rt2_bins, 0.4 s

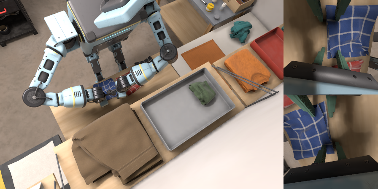R 335 -204 775, -7 17 -98, 100 -5 -8, 31. L 340 -104 776, -13 -14 -98, -95 31 8, 37. Base. Camera 746 -314 1988, -25 27 -93, 53 84 10

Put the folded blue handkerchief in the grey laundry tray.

0 122 129 128 129 136 128 235 122 130 128 130 135 127 232 128 128 128
